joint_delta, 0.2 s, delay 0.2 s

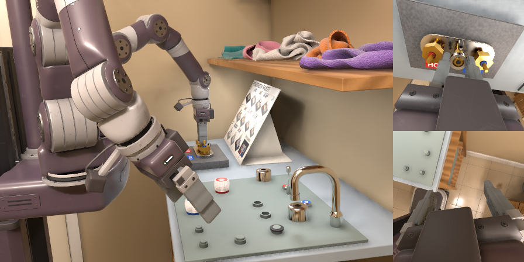R joints 68 5 17 127 50 46 -134, 276 -393 187, 50 23 -83, 43 -90 1, 94. L joints 38 28 30 81 0 42 -37, 400 450 84, -1 0 -100, 1 -100 0, 33. Torso joints 709. Base. Camera 230 -970 423, 10 97 -21, 99 -12 -6

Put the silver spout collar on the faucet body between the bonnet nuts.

L500507504498500490500488 B500500500
